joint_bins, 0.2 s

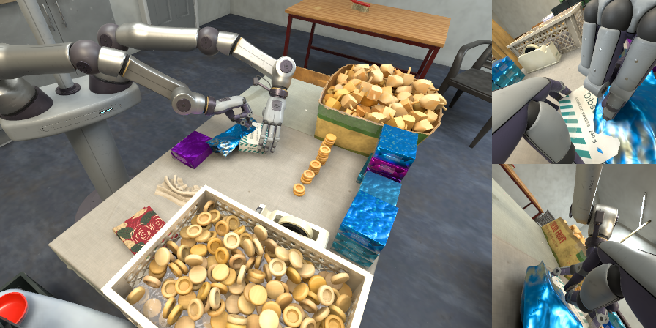R joints -50 92 49 -27 -17 -8, 544 461 72, 42 45 -79, 14 83 55, 0, tips 14 43 137, 23 54 138, 6 32 81, -11 28 70. L joints 41 67 34 -153 -72 89, 602 489 28, -8 -15 -99, -74 67 -4, 106, tips 17 19 131, 29 -124 132, 5 -121 134, -18 -118 133. Camera 1157 -66 657, -54 46 -70, 62 78 4

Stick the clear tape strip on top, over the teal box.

128 129 124 126 130 131 0 129 126 128 128 130 128 128 128 128 128 128 128 128 128 128 128 128 128 255 128 128 128 128 128 128 128 128 128 128 128 128
